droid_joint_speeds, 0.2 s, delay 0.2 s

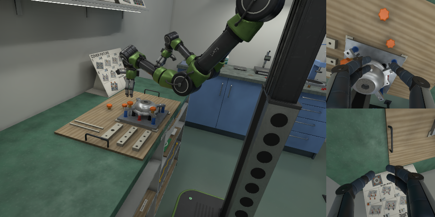R joints 22 18 102 -23 -92 -105, 593 -435 203, 38 14 -92, 7 98 18, 24, tips 0 -21 145, 12 20 147, -12 20 147. L joints -19 27 77 33 -82 125, 610 -23 133, -2 1 -100, 25 -97 -2, 41, tips 0 30 146, 12 -29 146, -12 -29 146. Torso joints 748. Base. Camera 142 983 560, 23 -88 -41, -94 -31 12

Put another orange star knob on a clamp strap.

[0.00, 0.00, 0.01, 0.00, 0.00, 0.00, 0.81, 0.000, 0.000, 0.000, 0.000, 0.000, 0.000, 0.000, 0.000, 0.000, -0.01, 0.11, -0.46, 0.03, 0.32, -0.11, 0.67, 0.000, 0.000, 0.000, 0.000, 0.000, 0.000, 0.000, 0.000, 0.000, 0.000, 0.000, 0.000, 0.00]
